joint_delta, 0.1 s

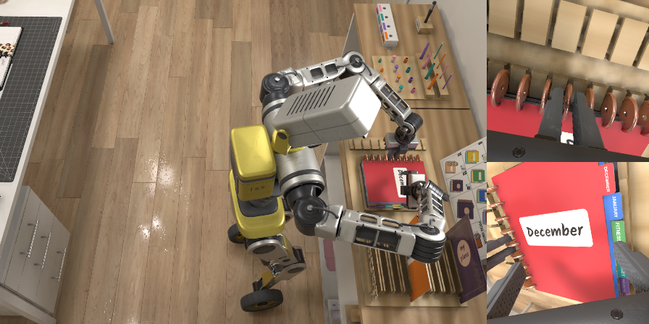R joints 100 31 -127 93 -60 32 52, 484 -66 896, 10 49 -87, -16 -85 -50, 101. L joints 86 19 -109 72 -87 69 132, 514 100 854, 0 0 -100, 98 -18 0, 12. Torso joints 437. Base. Camera -236 -669 2310, 11 50 -86, 98 -19 1

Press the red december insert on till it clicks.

R542516523515519569415470 L494490499494497494505500 B500500500
